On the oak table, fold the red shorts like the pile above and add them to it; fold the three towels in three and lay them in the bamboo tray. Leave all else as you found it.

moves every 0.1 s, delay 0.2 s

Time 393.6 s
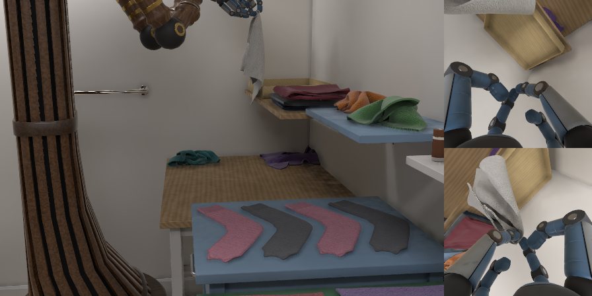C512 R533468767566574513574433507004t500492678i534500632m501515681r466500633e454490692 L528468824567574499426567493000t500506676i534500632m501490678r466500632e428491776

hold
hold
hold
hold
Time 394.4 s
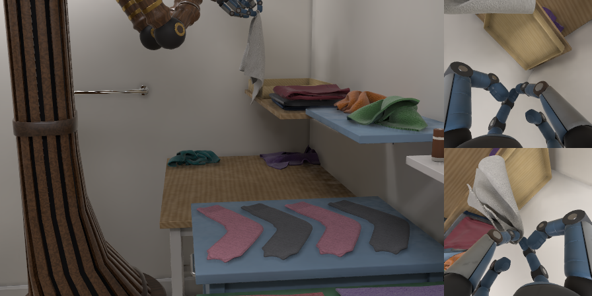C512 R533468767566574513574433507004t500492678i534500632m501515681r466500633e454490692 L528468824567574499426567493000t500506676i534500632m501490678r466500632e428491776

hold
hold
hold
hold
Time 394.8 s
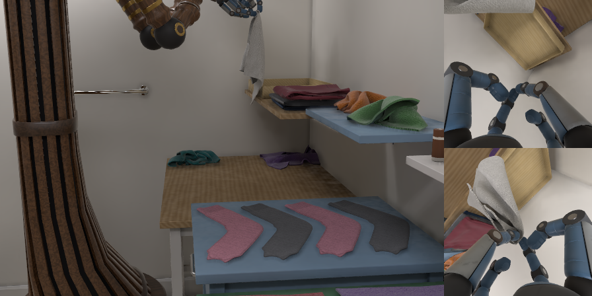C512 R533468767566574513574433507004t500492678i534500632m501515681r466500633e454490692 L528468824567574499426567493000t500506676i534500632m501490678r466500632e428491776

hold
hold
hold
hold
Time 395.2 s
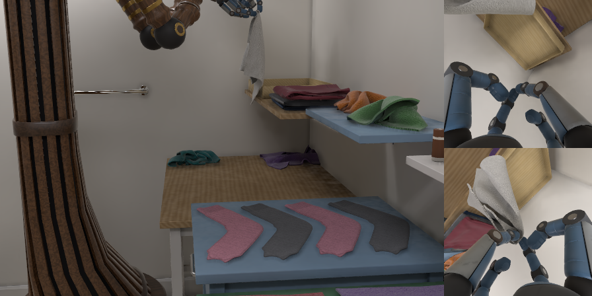C512 R533468767566574513574433507004t500492678i534500632m501515681r466500633e454490692 L528468824567574499426567493000t500506676i534500632m501490678r466500632e428491776

hold
hold
Lt500512503m499493501
hold
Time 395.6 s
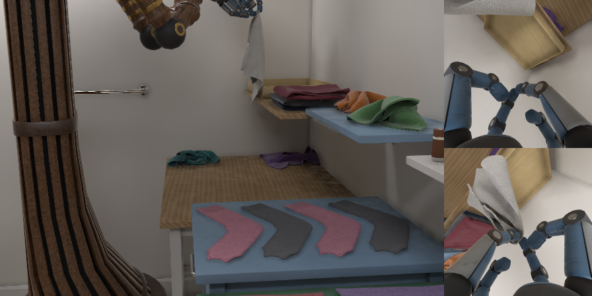C512 R533468767566574513574433507004t500492678i534500632m501515681r466500633e454490692 L528468824567574499426567493000t500506676i534500632m501490678r466500632e428491776

Lt500512502
Lt500512502m500493500
Lt500512501m500493500
Lt500512501m500493500
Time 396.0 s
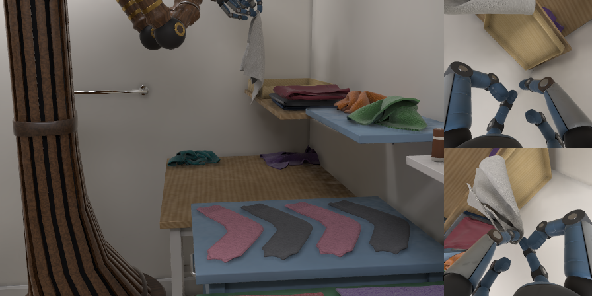C512 R533468767566574513574433507004t500492678i534500632m501515681r466500633e454490692 L528468824567574499426567493018t500521679i534500632m500483679r466500632e428491776

Lt500510500m500493500
Lt500505499m500493500
Lt500500498m500493500
Lt500498497m500493500
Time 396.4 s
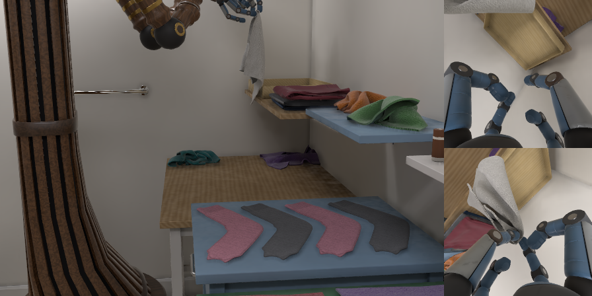C512 R533468767566574513574433507004t500492678i534500632m501515681r466500633e454490692 L528468824567574499426567493039t500534679i534500632m500475678r466500632e428491776

Lt500498498m500492501
hold
hold
hold
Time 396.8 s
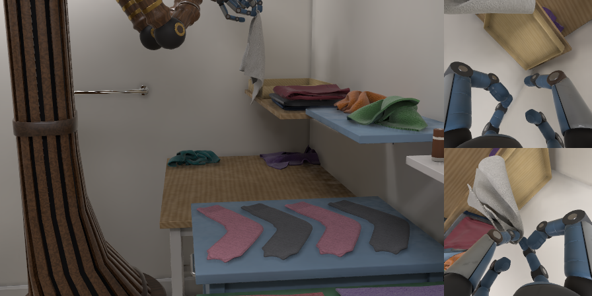C512 R533468767566574513574433507004t500492678i534500632m501515681r466500633e454490692 L528468824567574499426567493045t500532676i534500632m500466679r466500632e428491776

L498499498
hold
L498498498
hold
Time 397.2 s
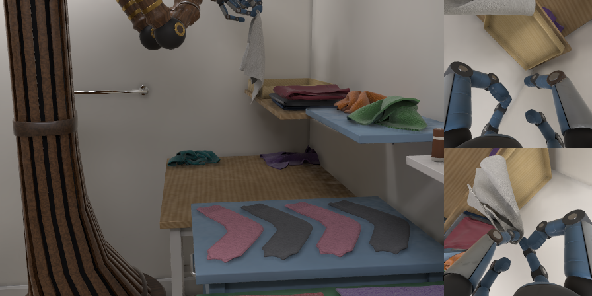C512 R533468767566574513574433507004t500492678i534500632m501515681r466500633e454490692 L528468823567574499426567493047t500532676i534500632m500465679r466500632e428491776

hold
hold
R497501496 L497502497498499501500
R495502493 L494505495497498502500
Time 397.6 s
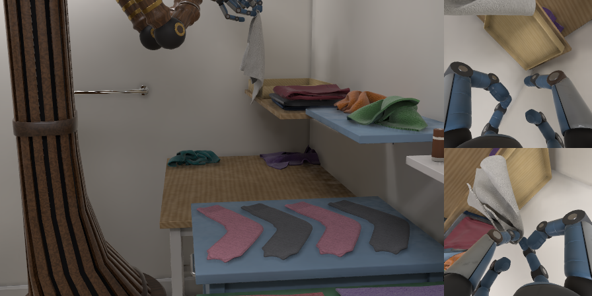C512 R533468767566574513574433507004t500492678i534500632m501515681r466500633e454490692 L528468823567574499426567493047t500532676i534500632m500465679r466500632e428491776

R492505489 L490509491497499502500
R489507486 L487512487497499502500
R486510482 L484517484497499502500
R484510479 L481520482496498502500e476512494
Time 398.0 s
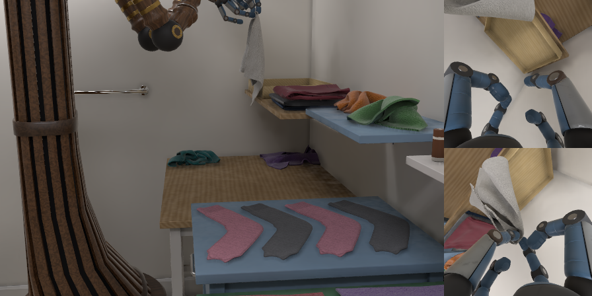C512 R531470763566574513574433507004t500492678i534500632m501515681r466500633e452492690 L525471821565576497424565489047t500532676i534500632m500465679r466500632e426492775

R483513477 L479522481496498502500e472514495
R483514477 L479523479497499502500
R484515476 L480525479497499502500
R486514476 L480526478496499502500
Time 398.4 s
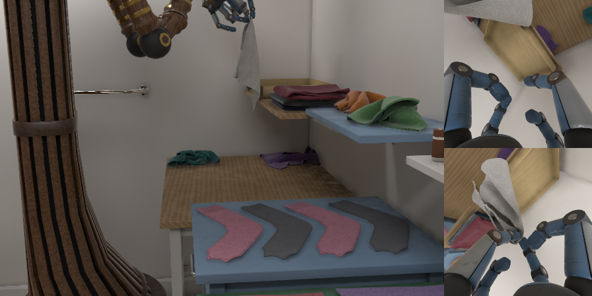C512 R525476755566574514574433507004t500492678i534500632m501515681r466500633e443498684 L517480813563577495423562484047t500532676i534500632m500465679r466500632e414498773

R487513477 L481526479496499502500
R489512479 L482524480496500502500
R491512480 L483524481493500502500
R492513479 L483525481489500501500
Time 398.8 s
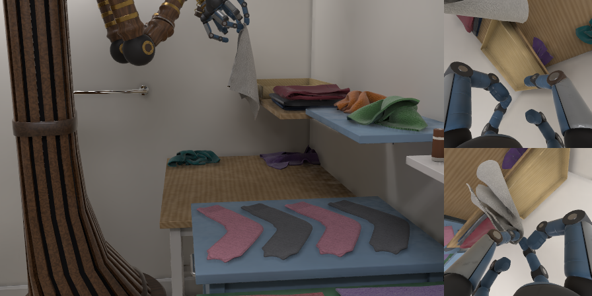C512 R518482744566574514574433507004t500492678i534500632m501515681r466500633e427504676 L508493803561579492421558479047t500532676i534500632m500465679r466500632e393506777

R493513479 L483526480487500501500
R493513478 L483528478487500501500
R493513477 L482530477488501501500
R493514476 L481532475488501501500
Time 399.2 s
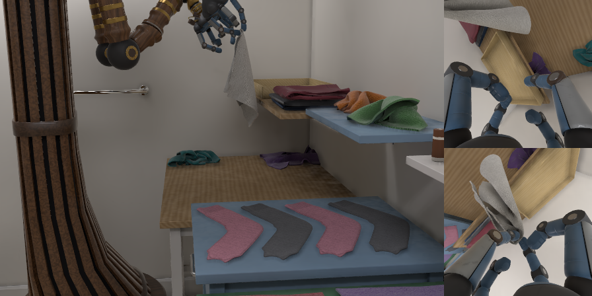C512 R516488735566574513574433507004t500492678i534500632m501515681r466500633e414507672 L501505794559578479421552468047t500532676i534500632m500465679r466500632e376508784

R493515475 L481533474487501500500
R493515474 L482534474487500500500
R494515475 L482535474487500501500e461493518
R494515475 L482536473488500501500
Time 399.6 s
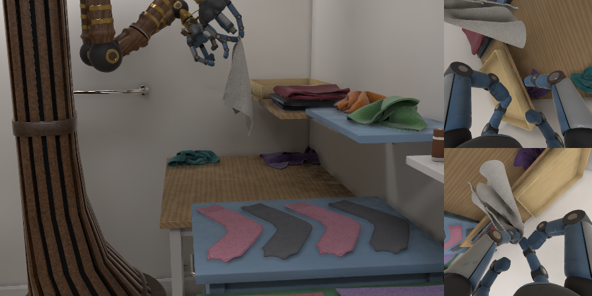C512 R513494725566574513574433507004t500492678i534500632m501515681r466500633e404508669 L494517784558575467420545461047t500532676i534500632m500465679r466500632e362508790

R494515475 L482536473488501500500
R495515475 L482535473487501500500
R495514476 L483534474487500500500
R495513477 L484533475488500501500
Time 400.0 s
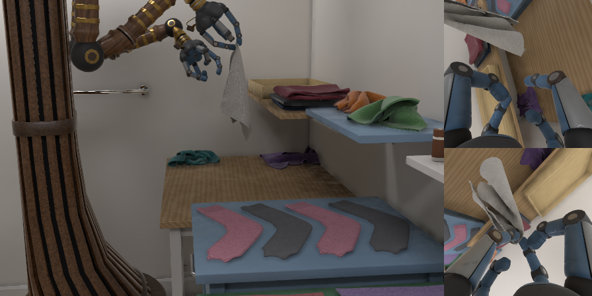C512 R511502713566574513574433507004t500492678i534500632m501515681r466500633e387507665 L485535770556567452419535453047t500532676i534500632m500465679r466500632e343504798

R495513478 L485532476488500501500
R496512479 L486530477488500500500
R496511480 L486528479488500500500
R496510482 L488526480488500501500
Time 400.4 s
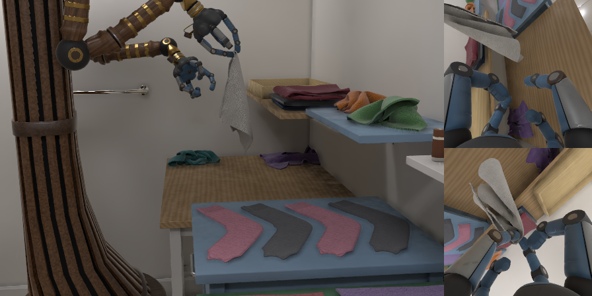C512 R509508704566574513574433507004t500492678i534500632m501515681r466500633e377506664 L479549760556558441419524447047t500532676i534500632m500465679r466500632e336502799

R497509484 L489524483488500501500e498500502
R497508486e488497503 L490521485488500501500
R497507488 L491517488488500501500
R497505490 L493514490488500500500
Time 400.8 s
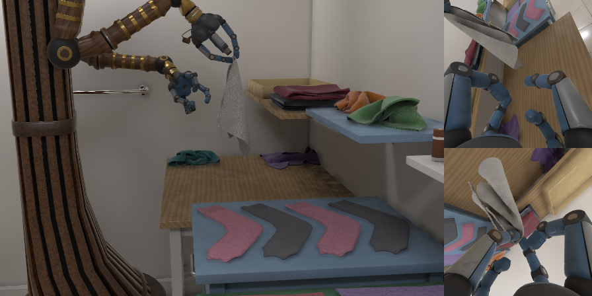C512 R508512697566574513574433507004t500492678i534500632m501515681r466500633e371504664 L474559752555548431419513443047t500532676i534500632m500465679r466500632e334501799

R498503493 L495510493488500501500
R499502496 L497506495489500501500
R499501498 L499502498494500500500
L499500499498500500500
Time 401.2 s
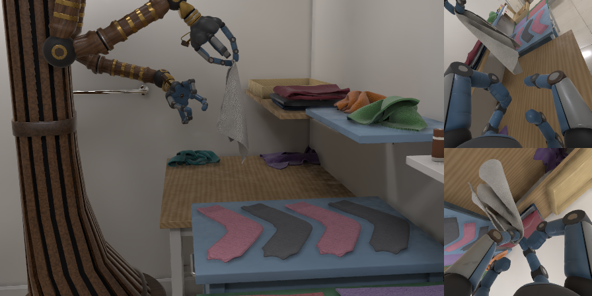C512 R508514694566574513574433507004t500492678i534500632m501515681r466500633e368504664 L472564748555535424419501442047t500532676i534500632m500465679r466500632e336502797

hold
hold
hold
hold
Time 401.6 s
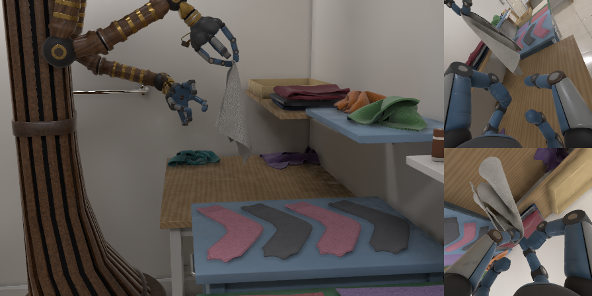C512 R508514694566574513574433507004t500492678i534500632m501515681r466500633e368503664 L472564748555534424419500442047t500532676i534500632m500465679r466500632e337502797

hold
R498499500
hold
hold
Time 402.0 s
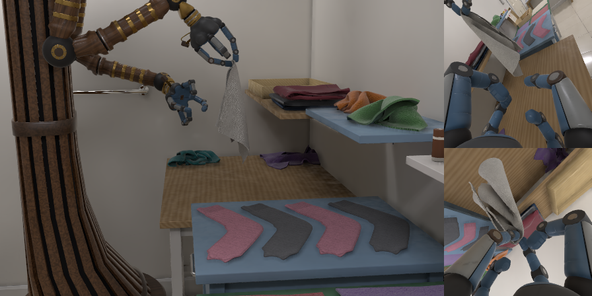C512 R508514694566574513574433507004t500492678i534500632m501515681r466500633e368504664 L472564748555534424419500442047t500532676i534500632m500465679r466500632e337502797

R499499499
hold
hold
hold
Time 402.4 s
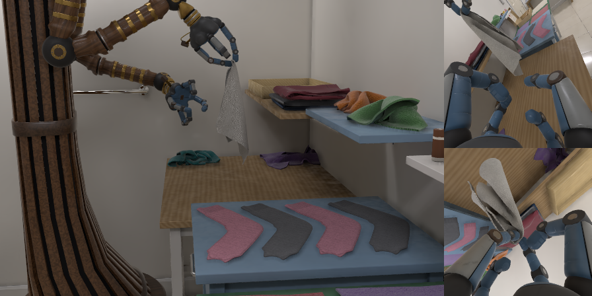C512 R508514694566574513574433507004t500492678i534500632m501515681r466500633e368503664 L472564748555534424419500442047t500532676i534500632m500465679r466500632e337502797

hold
hold
hold
hold
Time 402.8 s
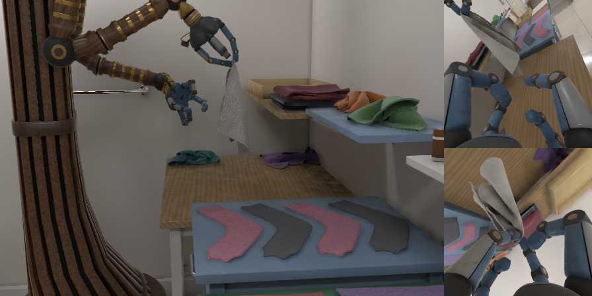C512 R508514694566574513574433507004t500492678i534500632m501515681r466500633e368503664 L472564748555534424419500442047t500532676i534500632m500465679r466500632e337502797

hold
hold
hold
hold
